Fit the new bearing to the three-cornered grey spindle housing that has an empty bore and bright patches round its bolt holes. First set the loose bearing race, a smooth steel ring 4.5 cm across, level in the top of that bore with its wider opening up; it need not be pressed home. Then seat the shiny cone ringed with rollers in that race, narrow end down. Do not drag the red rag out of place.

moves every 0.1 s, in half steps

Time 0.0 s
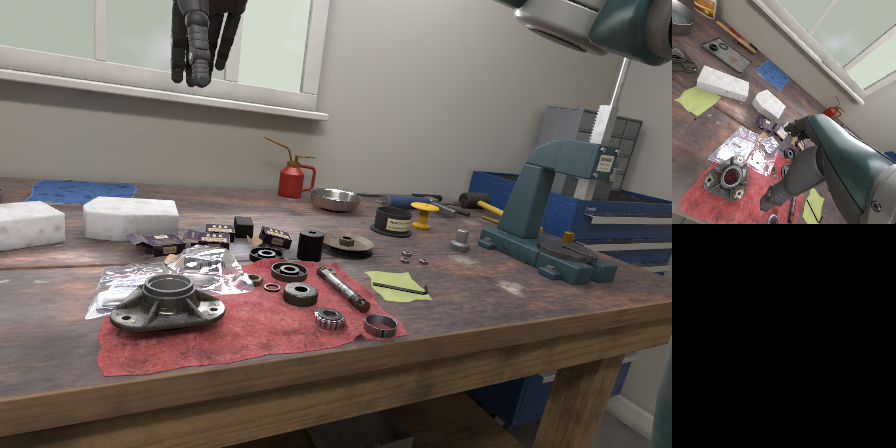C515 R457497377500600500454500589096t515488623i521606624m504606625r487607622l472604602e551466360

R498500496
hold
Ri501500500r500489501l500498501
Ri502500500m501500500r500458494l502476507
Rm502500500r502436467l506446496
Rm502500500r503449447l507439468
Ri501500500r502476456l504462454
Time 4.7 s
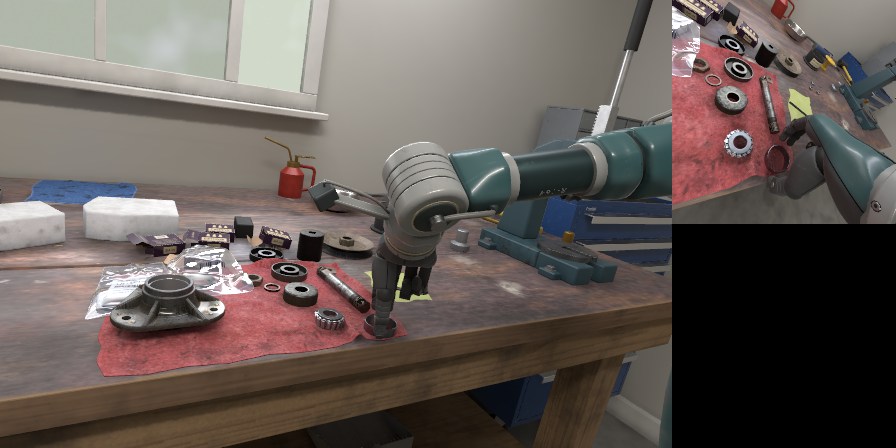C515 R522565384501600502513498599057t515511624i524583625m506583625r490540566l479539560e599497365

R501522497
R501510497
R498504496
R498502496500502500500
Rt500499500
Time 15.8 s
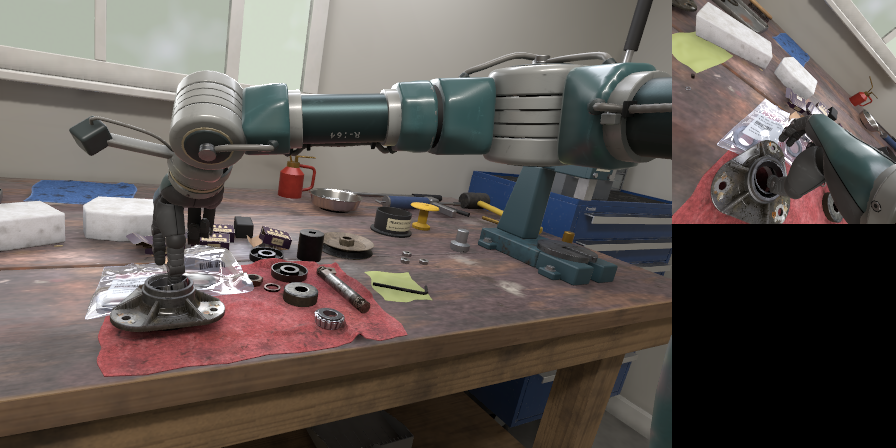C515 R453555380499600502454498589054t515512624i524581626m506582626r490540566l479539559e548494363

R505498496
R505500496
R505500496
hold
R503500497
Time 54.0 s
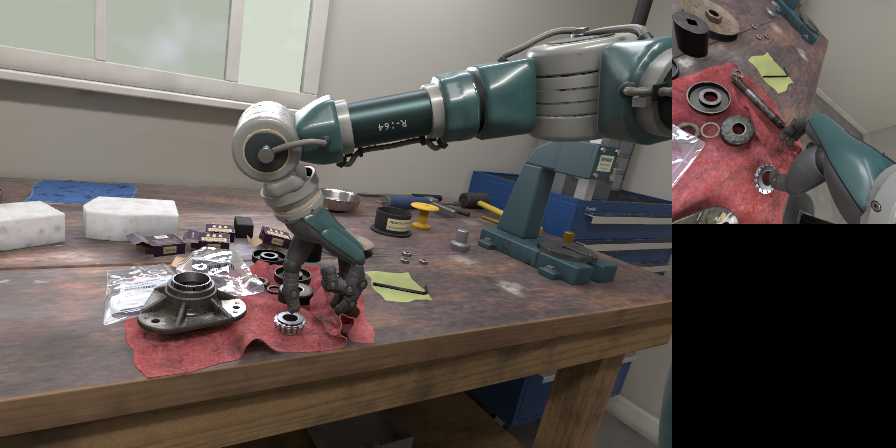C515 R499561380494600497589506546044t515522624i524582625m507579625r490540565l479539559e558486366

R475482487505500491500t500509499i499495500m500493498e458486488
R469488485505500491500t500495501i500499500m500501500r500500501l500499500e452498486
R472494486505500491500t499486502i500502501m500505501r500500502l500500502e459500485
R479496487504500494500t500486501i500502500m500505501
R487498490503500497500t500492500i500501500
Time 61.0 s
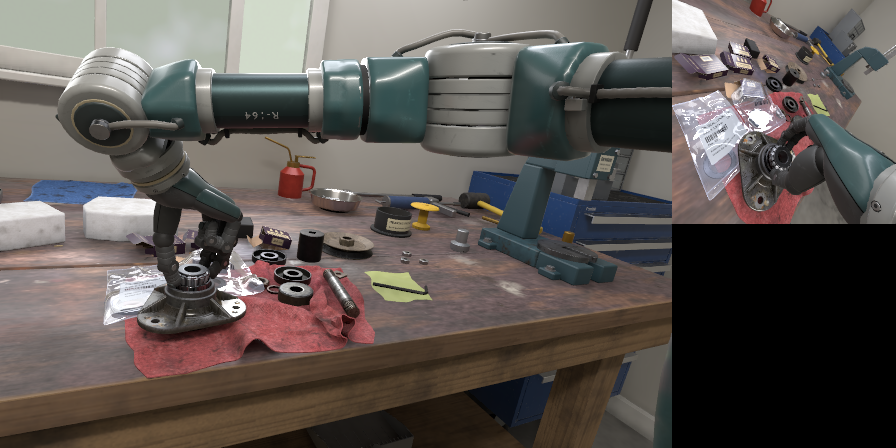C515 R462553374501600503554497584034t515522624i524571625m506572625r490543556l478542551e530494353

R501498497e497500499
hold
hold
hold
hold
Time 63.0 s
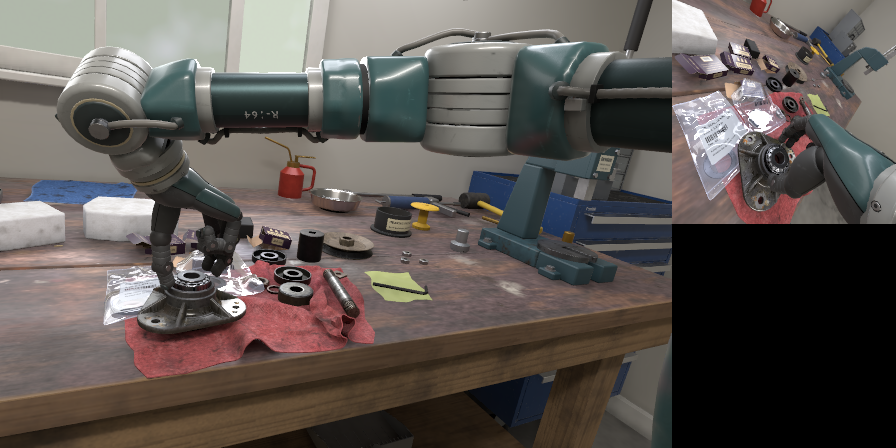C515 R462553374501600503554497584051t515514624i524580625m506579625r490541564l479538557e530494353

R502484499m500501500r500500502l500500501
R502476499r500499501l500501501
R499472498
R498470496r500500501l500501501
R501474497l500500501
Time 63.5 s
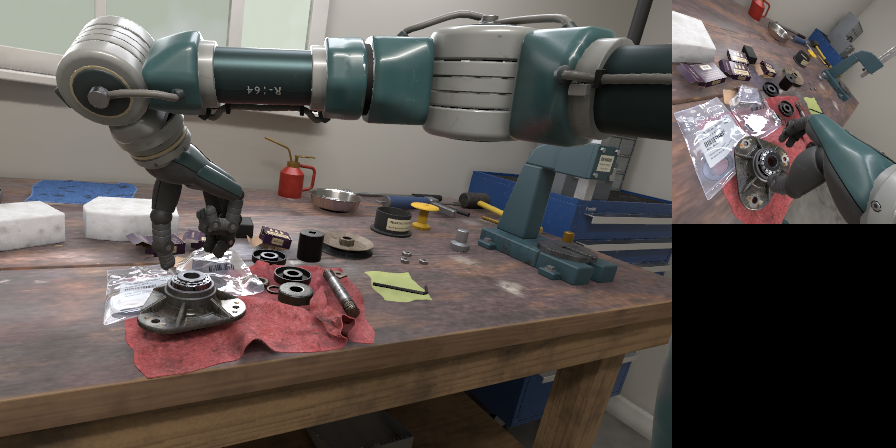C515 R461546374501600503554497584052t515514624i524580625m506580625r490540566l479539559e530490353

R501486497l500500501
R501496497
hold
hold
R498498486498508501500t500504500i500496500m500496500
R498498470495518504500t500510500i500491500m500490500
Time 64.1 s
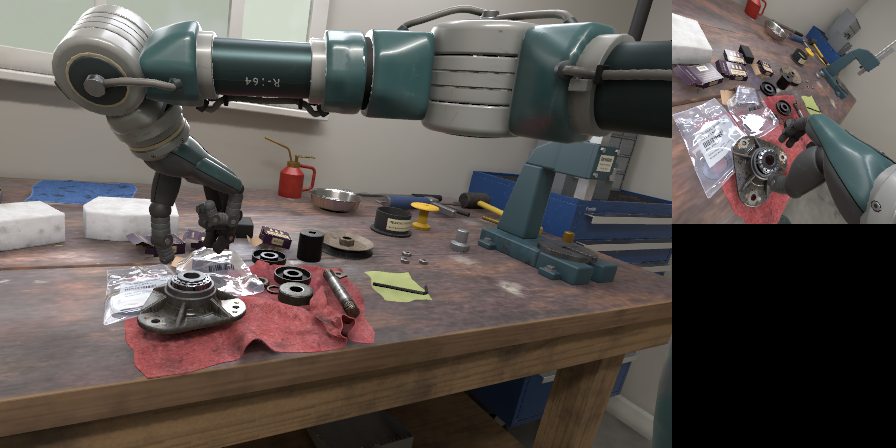C515 R461545372500600502558498582048t515515624i524578625m506578625r490541566l479539559e530489353

R494498450495524504500t500512500i500488500m500488500
R492498436495528504500t500511500i500488500m500489500e479504481
R490504423494530507500t500504499i500498500m500497499r500500499e471500480
R491516421494532507500t501518495i499492498m500491497r500500497l500501498e473506479
R494542437493532505500t500502500i500498500m500498500r500499500l500500501
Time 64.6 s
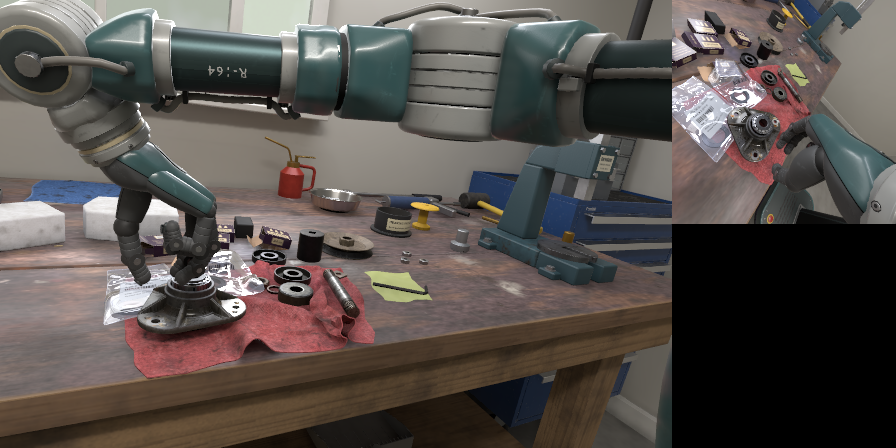C515 R459548354494600498578506563016t516533622i523565624m506564624r490541565l478539558e524491348

R498564460492530506500t501508498i499494499m500495499r500500499l501500500
R501570482494526507500t502518493i498488497m499490496r500500498l501500498
R502560495496522506500t500499500i500500501m500499500r500500501l501500500
R502544499497514503500t499491503i501505501m500505502l500500501
R502530499498506501500t498485505i502508502
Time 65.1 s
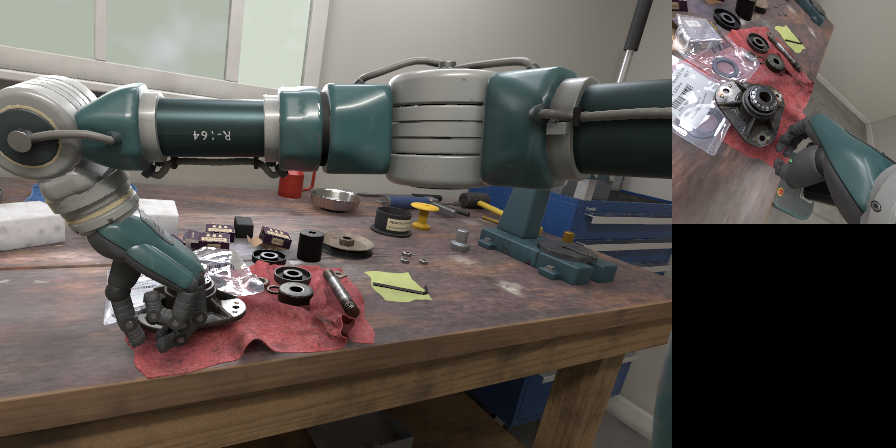C515 R459563351490599494588512545014t516534623i523563625m506563624r490540566l479539559e522501346

R502520499
R501516497
R501514497
R499512498
R495512498
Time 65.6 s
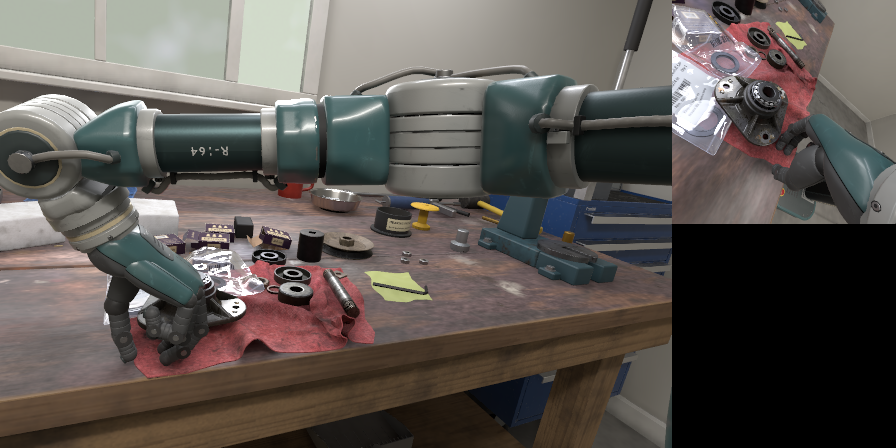C515 R459566351490599495589511545020t515529624i524564625m506564625r490540566l479539559e522503345

R489510496i500501501
R484510494498500501500
R480510494i500502501
R477510493i500502501m501501501
R476510491
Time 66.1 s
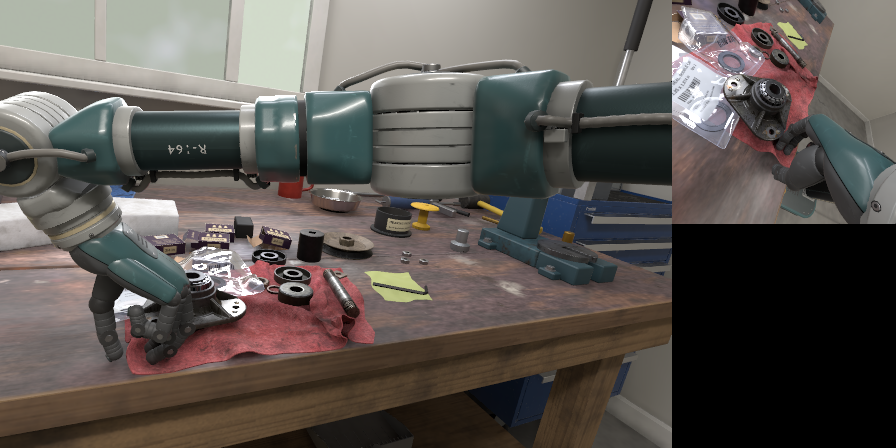C515 R455566350490599495589511545021t515529624i523564625m506565625r490540566l479539559e518503341

R476510491i500502501
R476510491
R479512492m500500501
R483510492
R490508491
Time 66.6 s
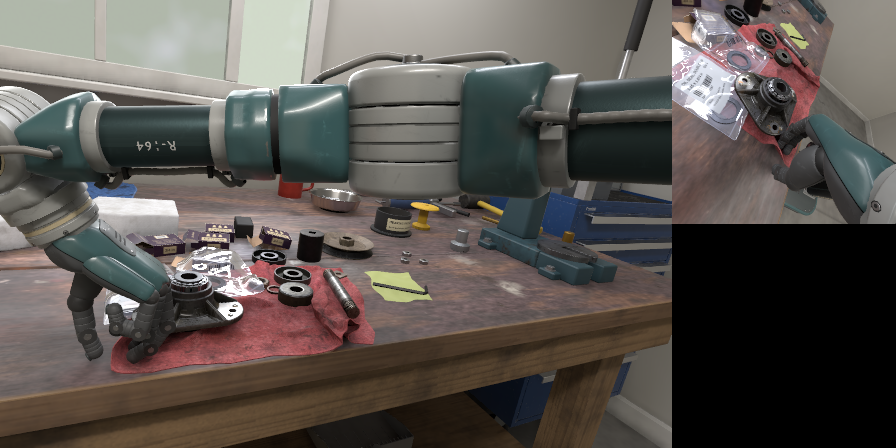C515 R450566350490599495589511545022t515529624i523567626m507565626r490540566l479539559e513502336

R493502494i501498500m499500500
R496492495
R498480495i500497500
R502462495
R503456497
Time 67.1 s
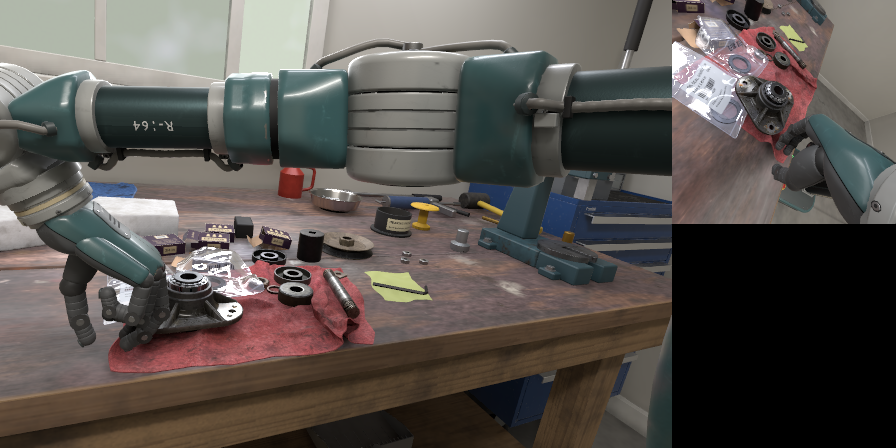C515 R449561349490599494589512545021t515529624i524564626m506565626r490540566l479539559e513500337

R502472499
hold
hold
R518492501
R537484505
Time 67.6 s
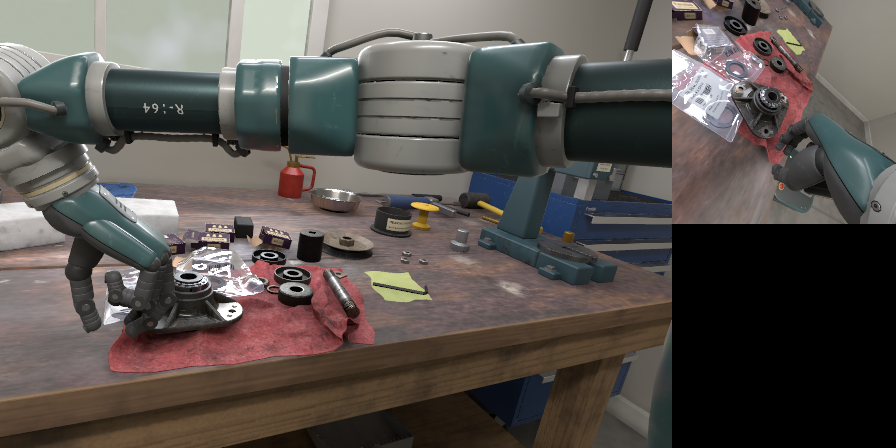C515 R452557349490599494589512545020t515529624i524564626m506565626r490540566l479539559e515498339

R558478514
R574476520e569476563
R586476528e576472565
R593480533500500500500e588470562
R598488538e588452555
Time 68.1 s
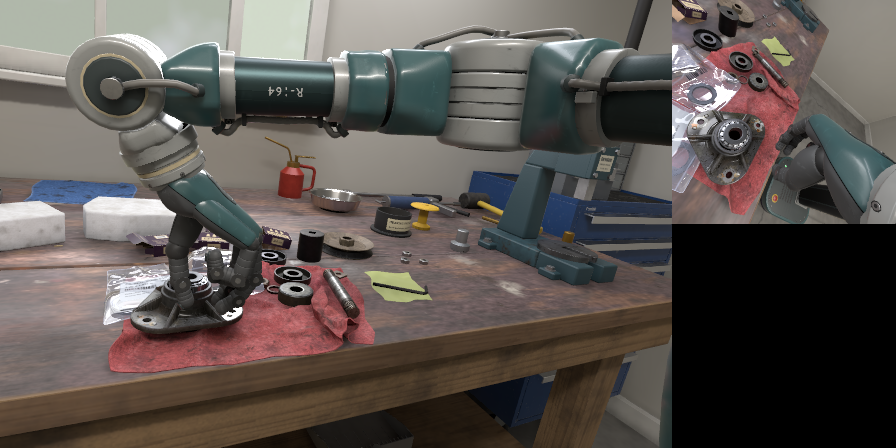C515 R474552357489599495588513545020t515529624i524564626m506565626r490540566l479539559e534492356

R597494542
R594498544
R592504545e578440524
R591508547e573430516
R588510546e576464515
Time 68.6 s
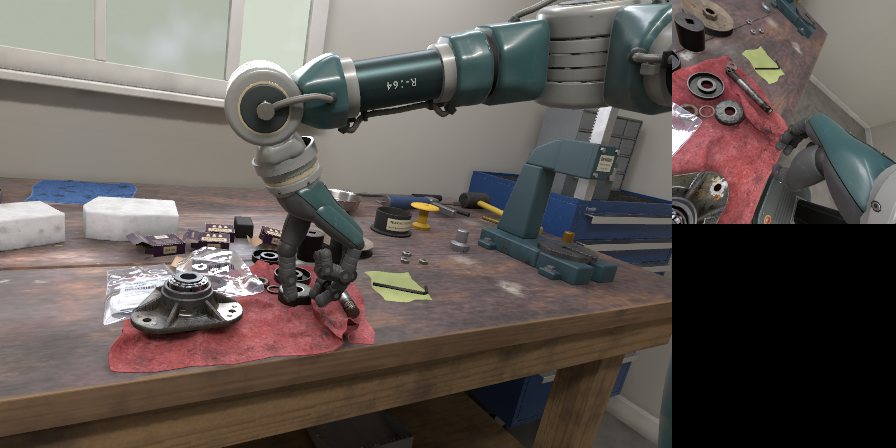C515 R499553370489599495588512545020t515529624i524564626m506565626r490540566l479539559e557478365

R579518542
R566520536
R547518527
R529512516
R513506505
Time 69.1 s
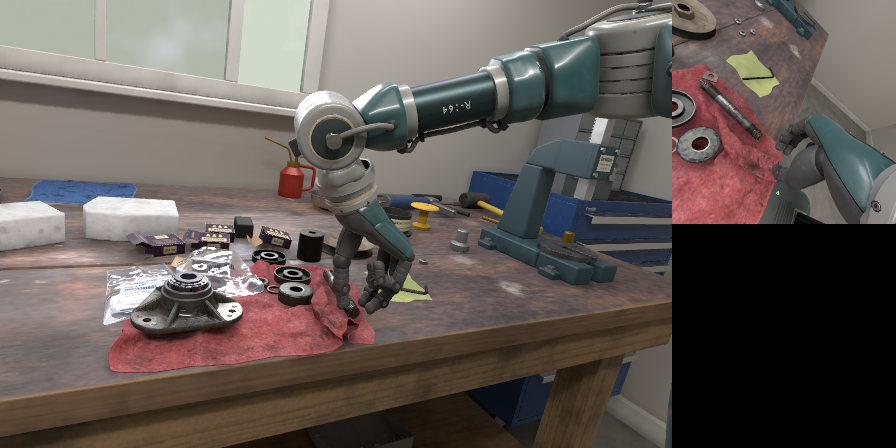C515 R513557378489599494588512545020t515529624i524564626m506565626r490540566l479539559e572478368

hold
hold
R501510502496500511500
R504520505492500521500
R506528504492500517500
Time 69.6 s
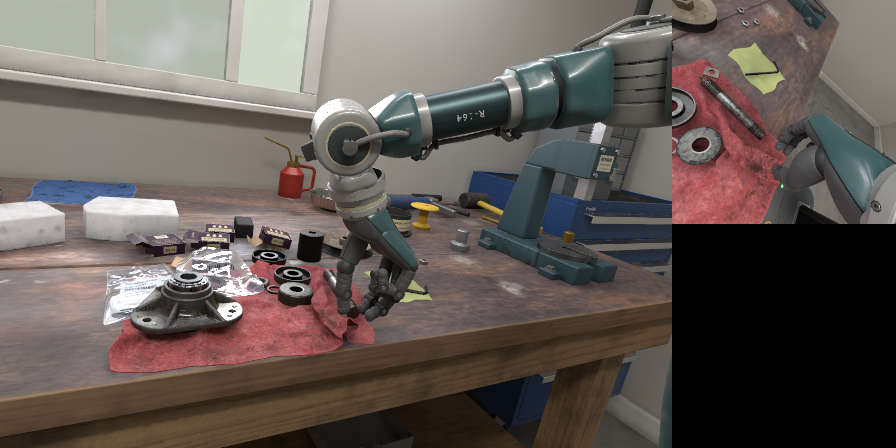C515 R514560379480598490587522544020t515529624i524564626m506565626r490540566l479539559e577480368

R502528499
R497524497
R497516497
R498514496
R501512497
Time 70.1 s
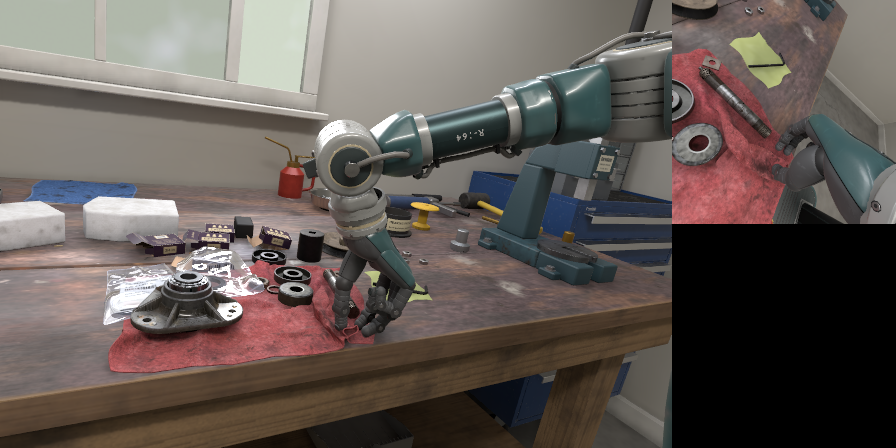C515 R513566379479597490586523544020t515529624i524563626m506564626r490540566l479539559e578484368

R504508500
R511508504i500502500m501501500
R514506507i500504500
R517506510i501506501
R520504511i501507501m500504501
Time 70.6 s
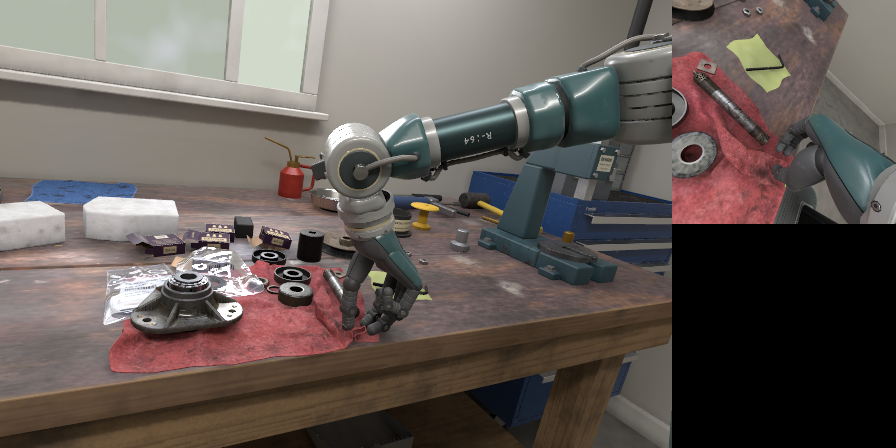C515 R516566382479597490586524544017t515529624i523560624m507562624r490540566l479539559e580484368

R522504510i501508501
R522504510i501508502m500505502
R520504511i501508502
R520504511m500505502
R519506509i501508502
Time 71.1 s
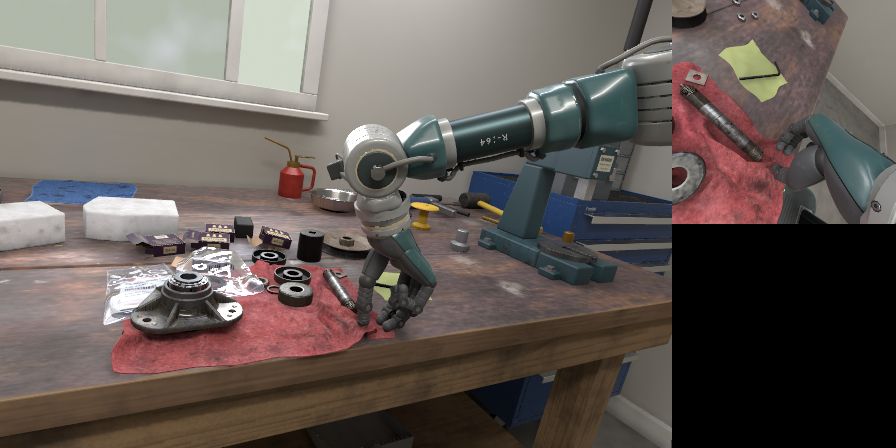C515 R522566385479597490586524545019t515529624i523563624m506564625r490540566l479539559e585483368

R517506508m500505502
R515504504i502508503
R510502502i502508503
R504498498i502508502
R501490497
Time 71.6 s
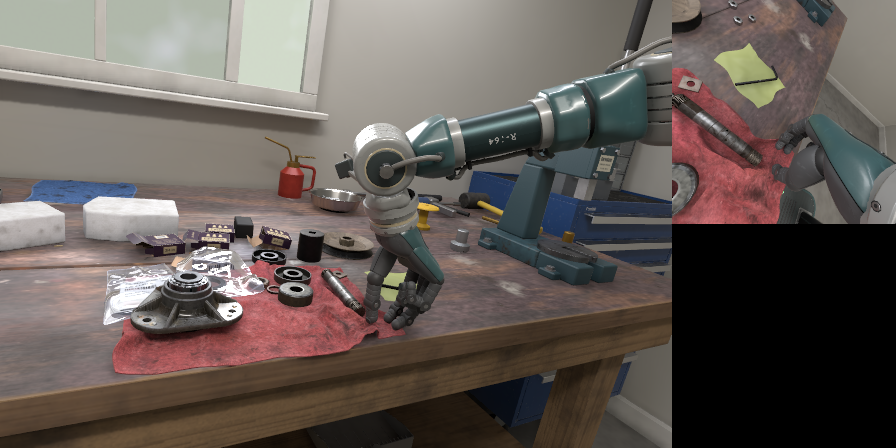C515 R524565387479597490586523544023t515529624i525567626m506567626r490540566l479539559e588483368

R501480497i501507501
R499464498i500501500m500499499
R498458496i499495499m500497499
R498472496i498494499m500497499
Ri499495499
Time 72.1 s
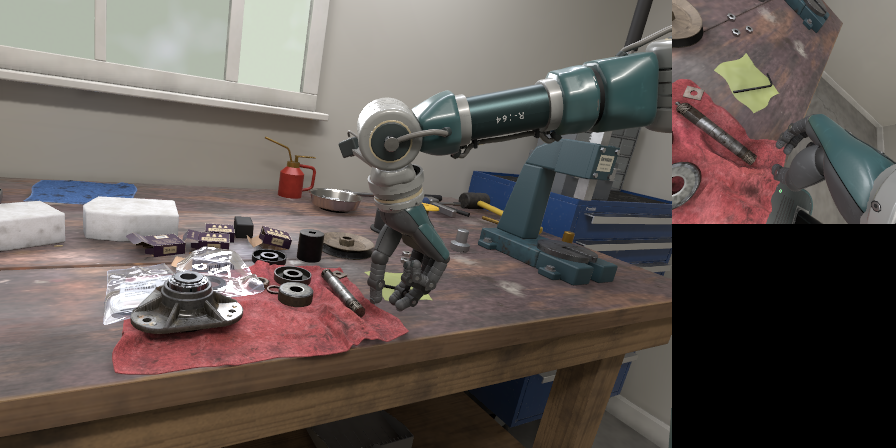C515 R524558387479597490586523544023t515529624i524567626m506566626r490540566l479539559e589480367

hold
hold
R498482496504494494500t500497500i500503500m500503500
R499462494507488490500e490474498
R504444485510484487500t500491500i500508500m500508500e493460494
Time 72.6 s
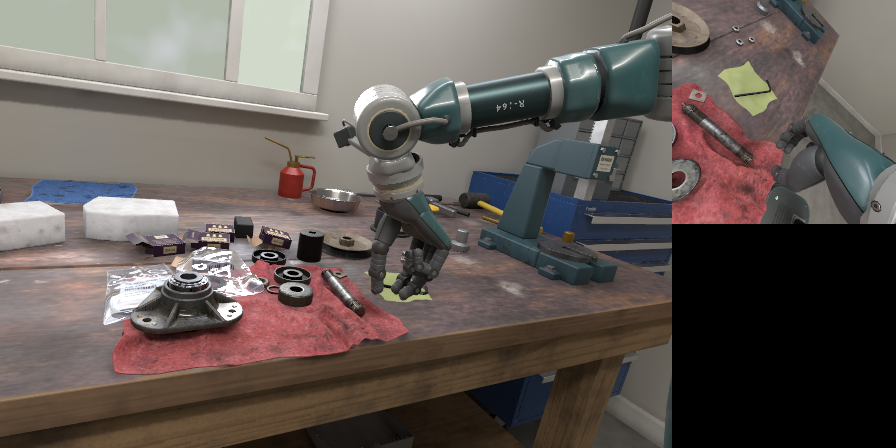C515 R524553386484598492585518550026t515526624i524568626m506568625r490540566l479539559e588477367

R512432477511482484500t500497500i500502500m500502500
R519430470512480482500t500493500i500506500m500506500
R522440466512480482500t500498500i500502500m500502500
R518458470509482485500t500493500i500507500m500507500
R511472480508486488500t500489500i500511500m500511500e497470493
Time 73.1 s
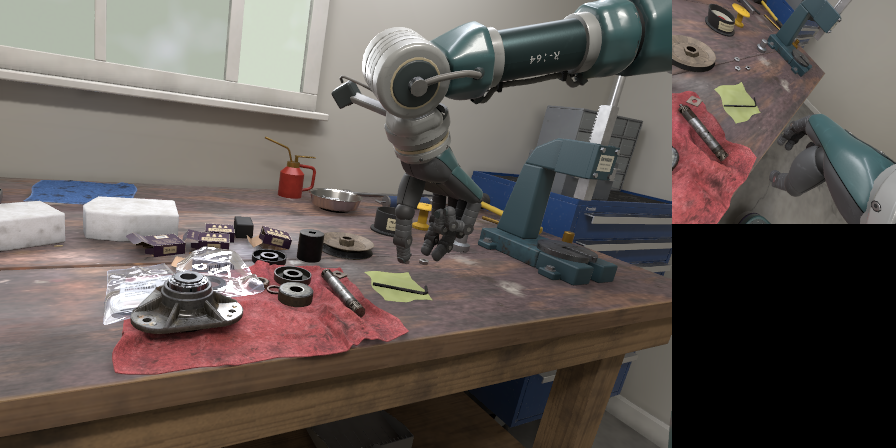C515 R530538380499600501576500565043t514518624i524576626m506576625r490540566l479539559e589466365

R506486489t501484500i500515500m500515500e493476494
R499496494501498497500t501487500i500513500m500513500
hold
Rt500497500
R497498499t500506500i500498500m500497500
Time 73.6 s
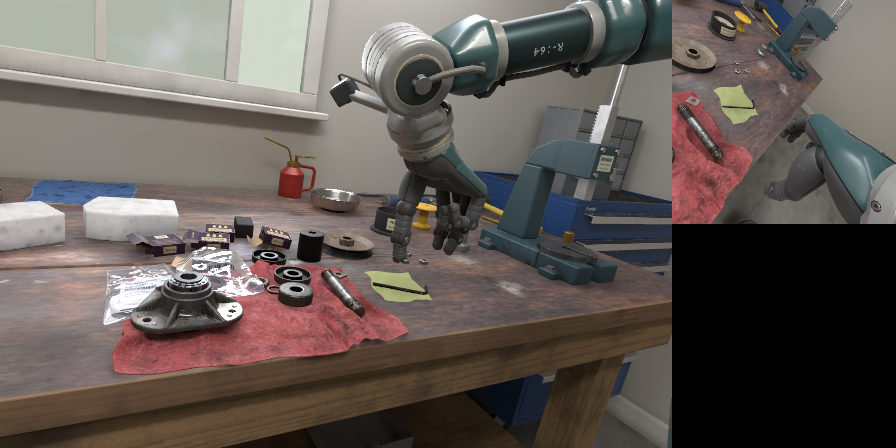C515 R531537379502600502574498567072t515503624i524591626m506591626r490540566l479539559e588463364

R490502507499506503500t500512500i500492500m500490500
R478508519497510503500t500513500i500489500m500488500
R463514536496514506500t500511500i500489500m500488500
R448518547495518509500t500510500i500489500m500488500
R442522556495520509500i500494500m500494500
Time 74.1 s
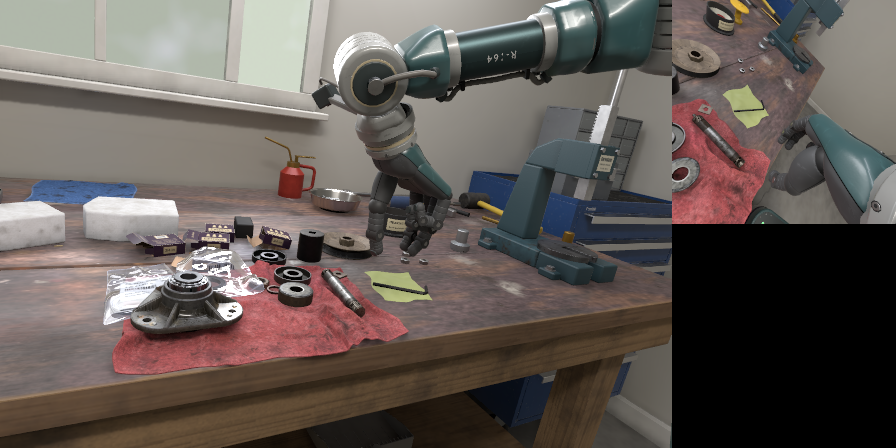C515 R521540388496600498582504557039t515520624i524575626m506573626r490540566l479539559e582466365

R437528560495520509500t500502500i500494500m500495500
R440538561497520508500t500502500i500496500
R444546557498520510500t500506499i499494499m500495499r500500499l500500499
R457552547498518510500t500501500i500498500m500499500r499500500l500500501
R473552534497514508500l500500501
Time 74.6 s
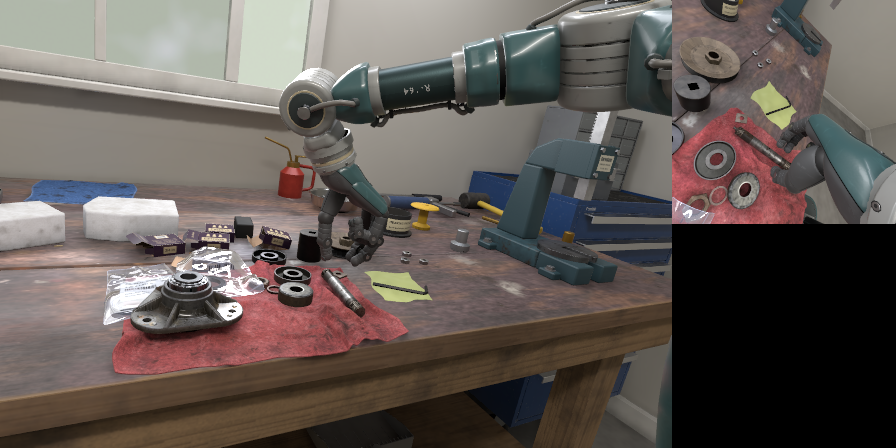C515 R506553403488599494590513541029t515525624i524569625m506569625r490540566l479539560e564477367

R487542519498510505500t500498500i500501500
R493528510
R497514503501502502500r501500500
Rl500500499
hold
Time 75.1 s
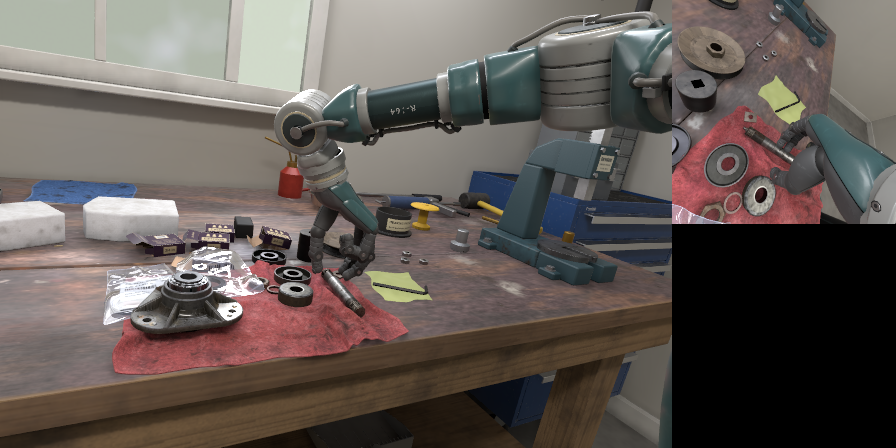C515 R505558406486599494591516537031t515524624i524570625m506570626r490540566l478539560e561483366

R500498496502500499500
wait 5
R498498496
hold
hold
hold
R501500497499500503500
R504504498497500508500
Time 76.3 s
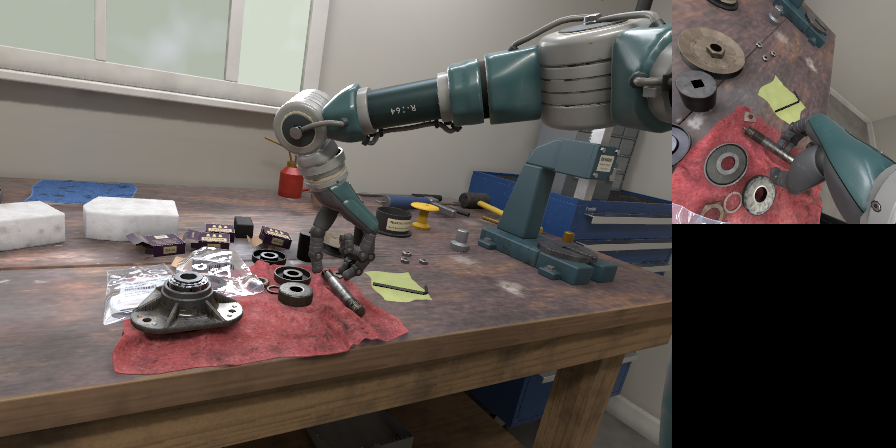C515 R505558406485599494591516537031t515524624i524570625m506570626r490540566l478539559e561482366

R504508500497500508500
R504510498
R498508496
R498508496
R499508498
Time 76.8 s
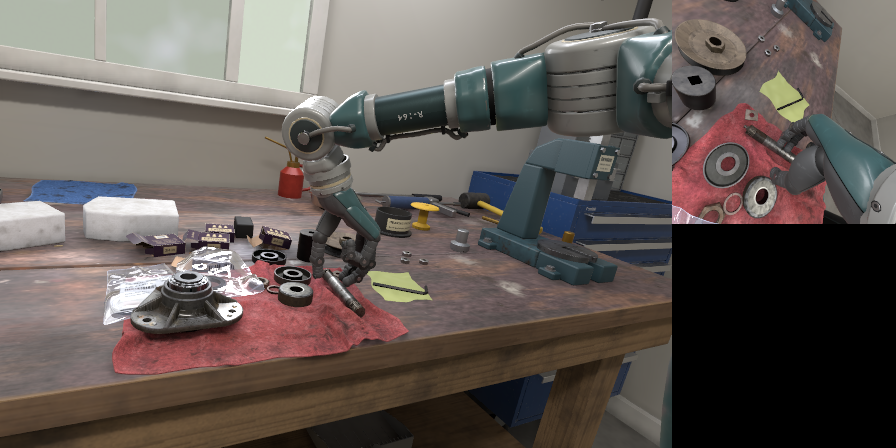C515 R505561406482598493591519537031t515524624i524570625m506570626r490540566l478539559e563484367

R499508498
R499498498
R501498497
R501500497m500501500
hold
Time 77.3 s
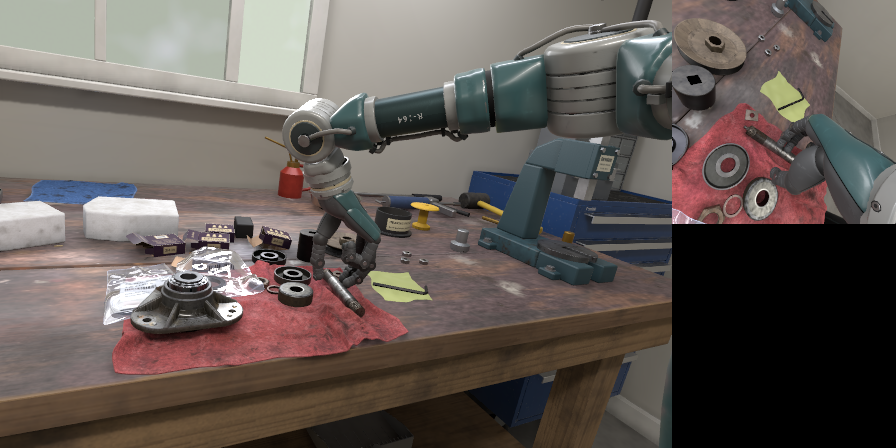C515 R506561406482598493591519537031t515524624i523570625m506569625r490540566l478539559e563484367

hold
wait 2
R496500495
R491500495
R488500492
R488500492
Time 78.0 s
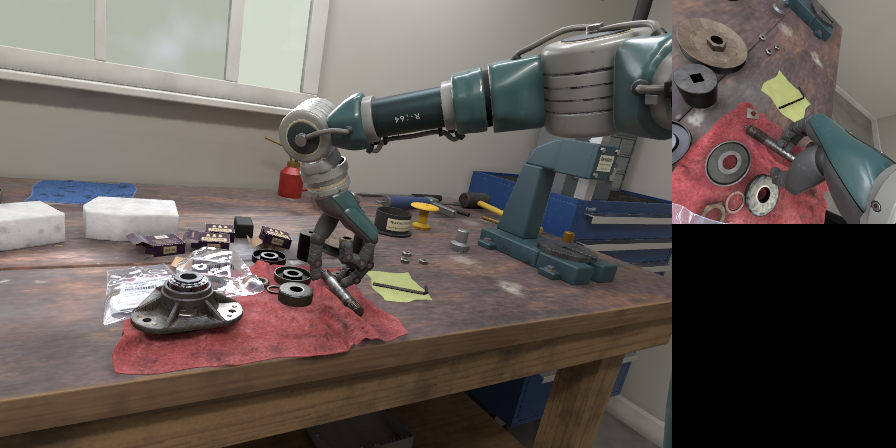C515 R504561405482598493591519537031t515524624i523569625m506570625r490540566l478539559e562484367

R490500493
R493500494
R496496495
R498492496
R499482498i500501500
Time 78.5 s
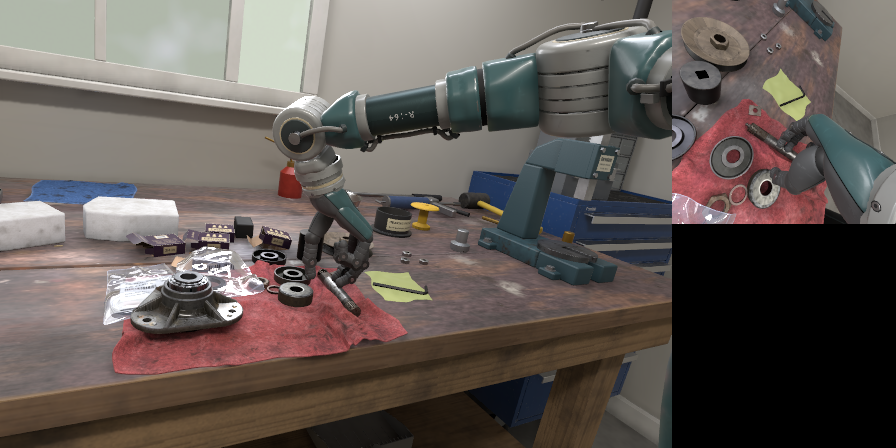C515 R503560405482598493591519537031t515524624i523569625m506570625r490540566l478539559e561484366

R499476498
hold
R500494496
hold
R499498498
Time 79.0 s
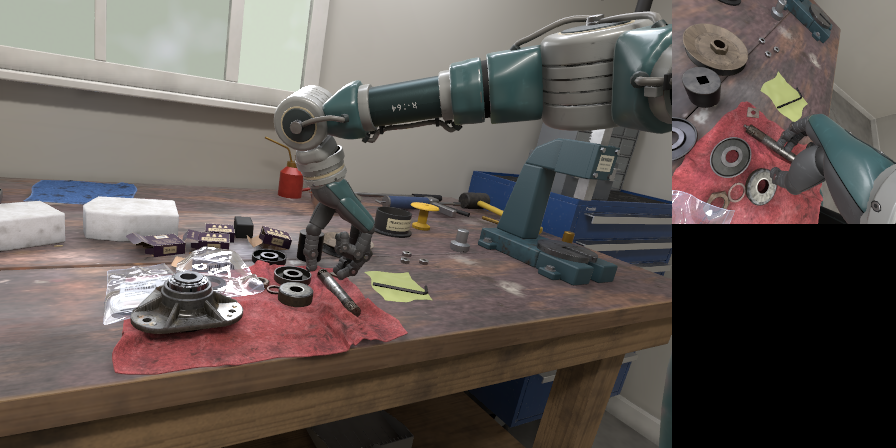C515 R503557405482598493591520537031t515524624i523570625m506570625r490540566l478539559e562483366

R500498500
R501498513498502505500
R505498531497504512500
R510498552494504516500
R510498568493504518500
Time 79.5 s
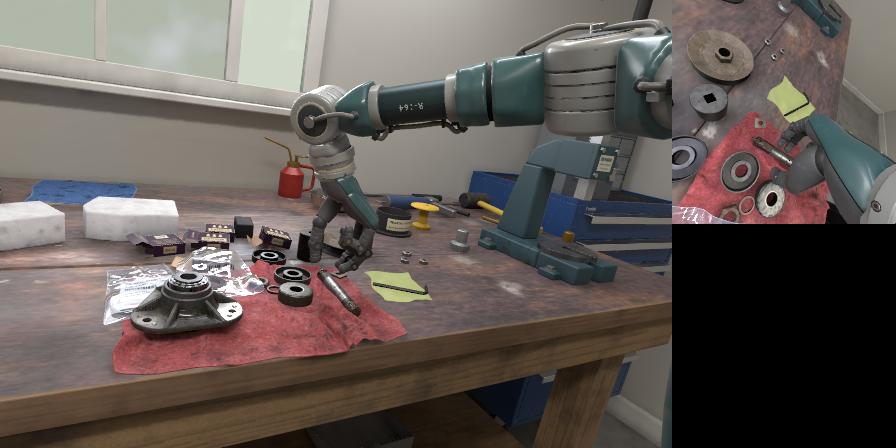C515 R504557414473596489589529534031t515524624i523570625m506570625r490540566l478539559e563484367

R508504568494506520500
R508512562495504518500
R504516544497502512500
R502518523500502509500
R499510507
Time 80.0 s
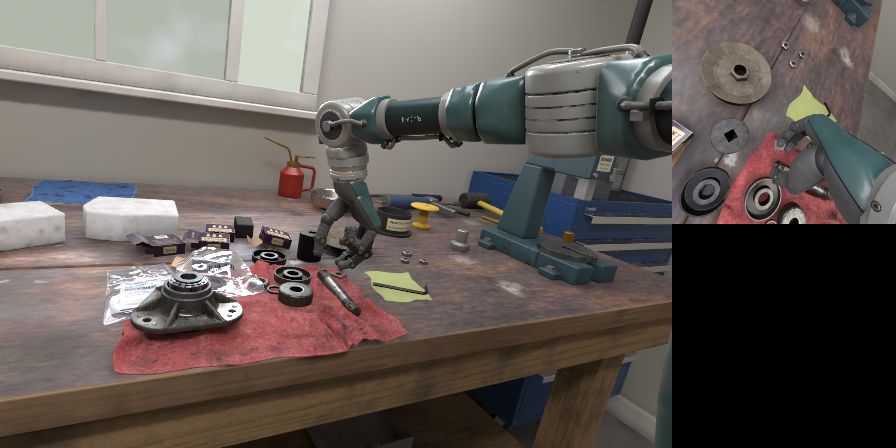C515 R504561427461591486586542530031t515524624i523570625m506570625r490540566l478539559e559491366

R502502499
hold
hold
hold
R500502496503500501500
R499506494507500501500
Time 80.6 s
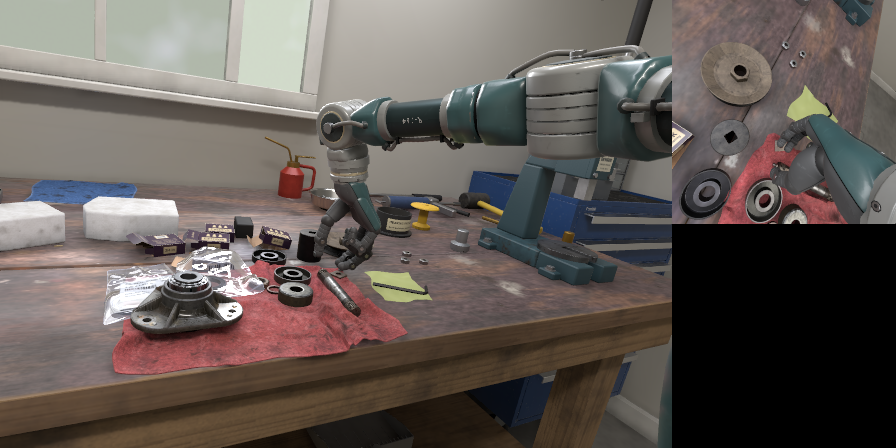C515 R504561427460591487586542530031t515524624i523570625m506570625r490540566l478539559e560491366

R499508494
R500508496503500501500
R498508496
R500506496
R500504496
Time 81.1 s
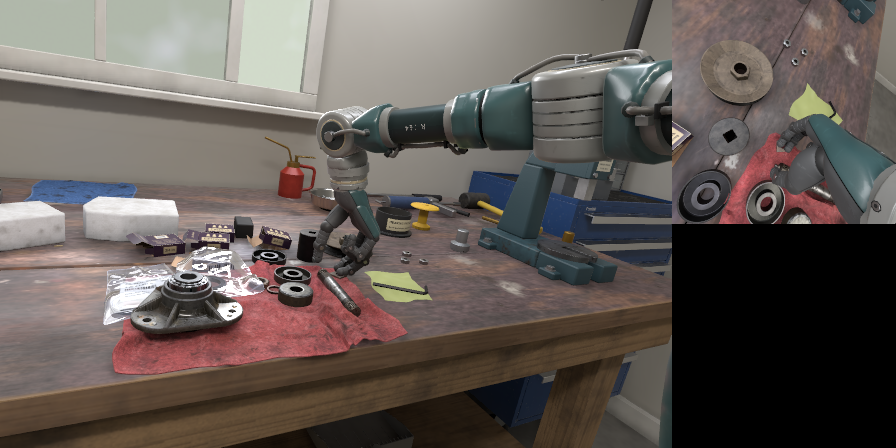C515 R504564426459591489585542531031t515524624i523570625m506570625r490540566l478539559e562491367

R500498496
hold
hold
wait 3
R501500497
R499502498500504500500i501500501
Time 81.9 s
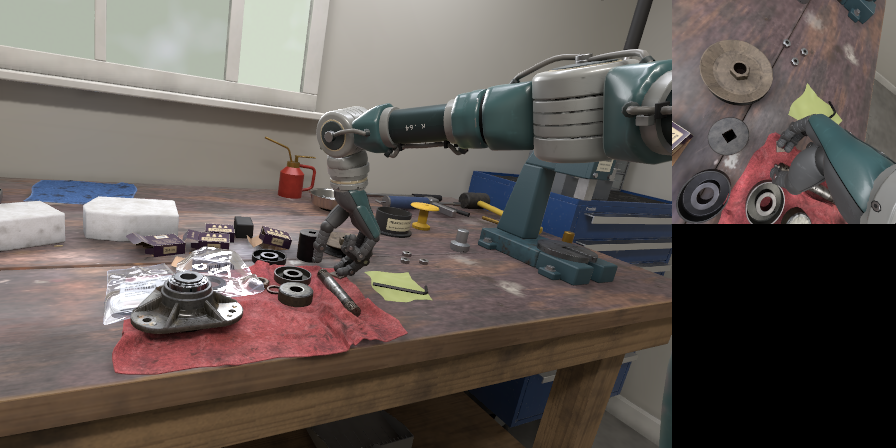C515 R504564426459591489585542531031t515524624i523570625m506570625r490540566l478539559e562491367

R499502498500518500500
R499500498500530500500
R497500499500536500500i500502500
R497500499500538500500
R500500500500540500500i500503500
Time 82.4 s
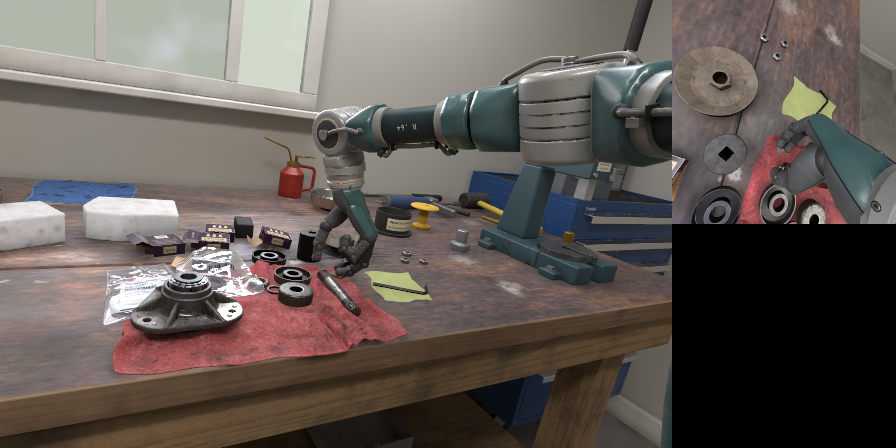C515 R504564428458591500591542507030t515524624i524568625m506570625r490540566l478539559e557493366

R500500500502540499500
R500500500502538499500
R500500500500538500500i500503501
R502500499500538500500i500503501
R501500497501536502500
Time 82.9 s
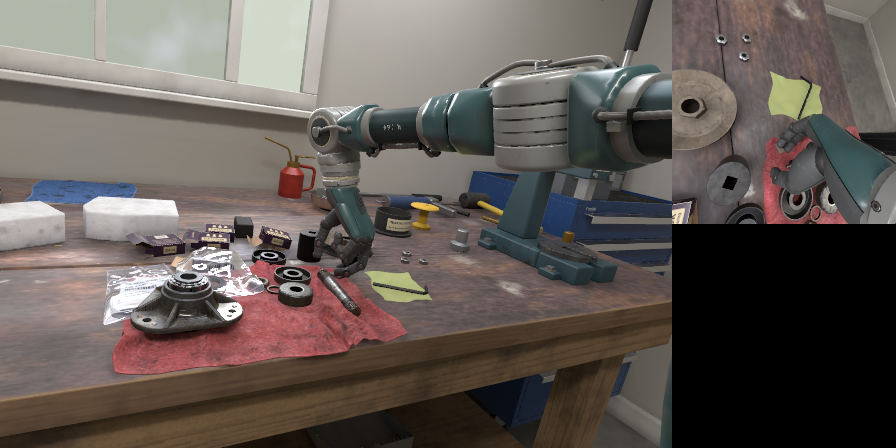C515 R504564429461591515587541474031t515524624i524569625m506570625r490540566l478539559e550495363

R500500496501522502500
R500498496i500504500
R500492496
R500484496
R502472495i501501500
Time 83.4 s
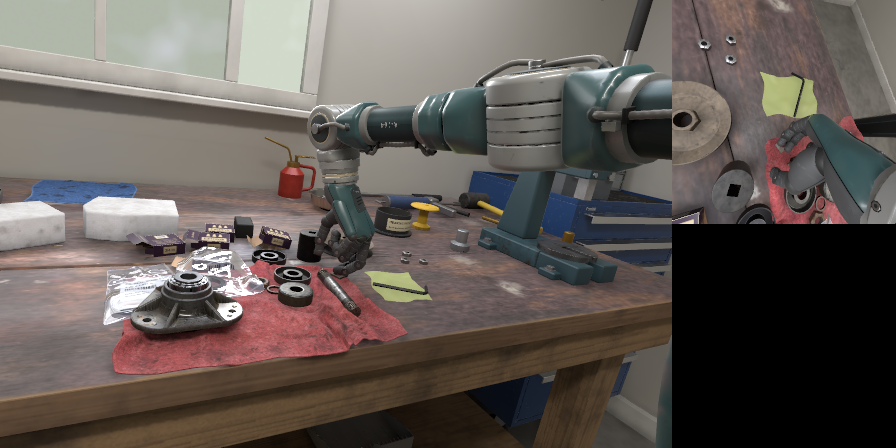C515 R504562430462591519584542466033t515524624i523573626m506570625r490540566l478539559e549495363

R502466495i500498500
R500476496
Ri500498500
hold
hold
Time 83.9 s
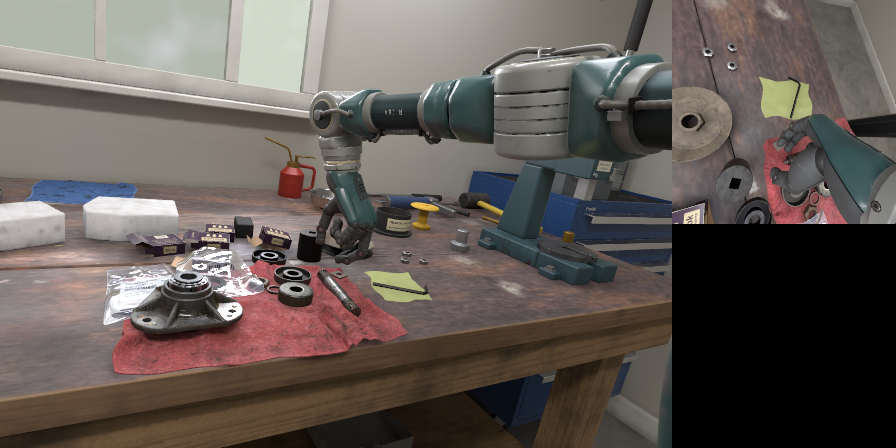C515 R504558430462591519584542466031t515524624i524570625m506570625r490540566l478539559e550492363

R502498495
hold
R499498494502496499500
R497498493502488499500
R497498493502482499500
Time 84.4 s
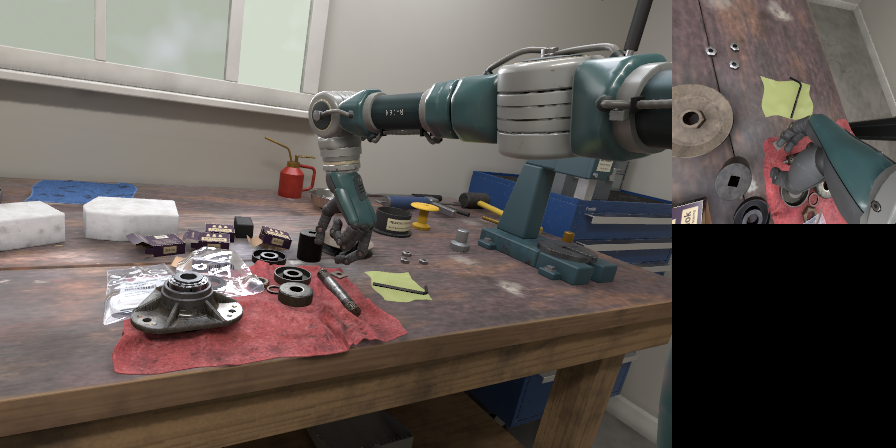C515 R504558429462591518585542470031t515524624i524570625m506570625r490540566l478539559e551492364

R499498492502478499500
R497500493502474499500
R494498492504470500500
R494498492504468500500
R492498491503466501500
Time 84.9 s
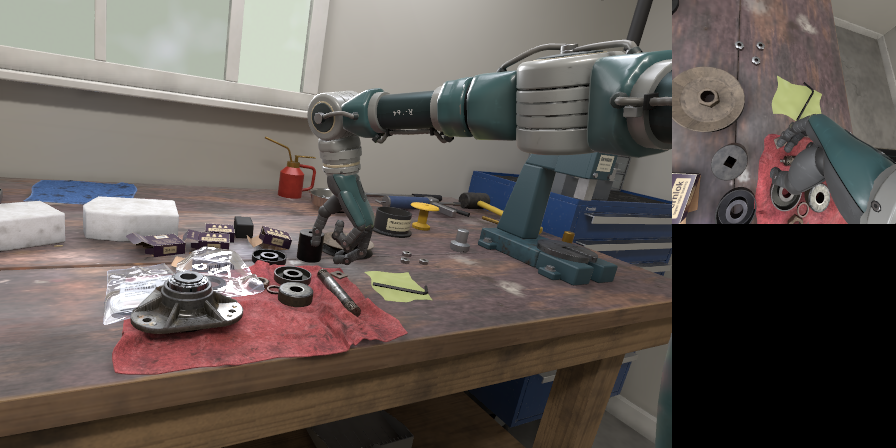C515 R503558428458590511590542494031t515524624i524570625m506570625r490540566l478539559e557490366

R492500491502466499500
R490500491504466498500
R492502491504466500500
R492502491504466500500
R495504493504468500500
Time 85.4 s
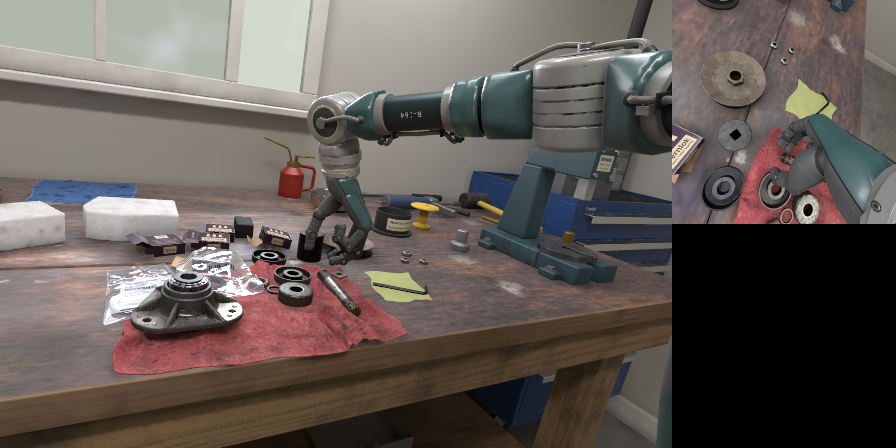C515 R500559426457590499588542524031t515524624i524570625m506570625r490540566l478539559e561489367

R496504495503470501500
R498504496502472499500
R498504496502476499500
R498504496503480501500
R499502498503486501500
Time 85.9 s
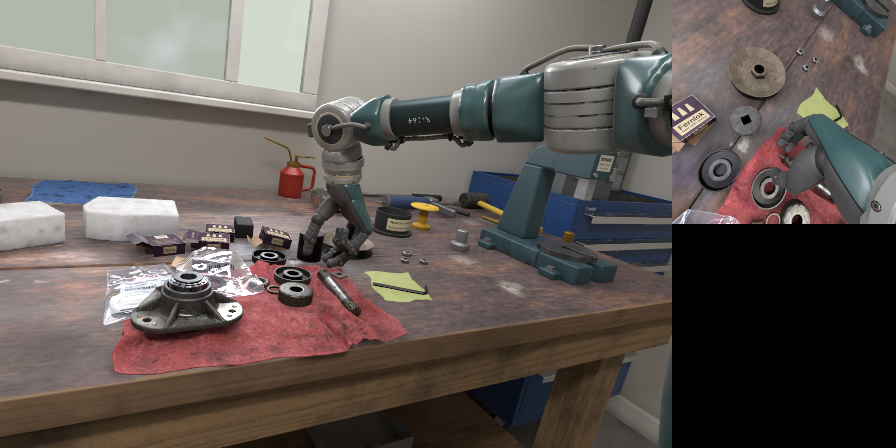C515 R499560425458590491579541546031t515524624i524570625m506570625r490540566l478539559e565489367

R499502498502492499500
hold
hold
hold
hold
R502502495
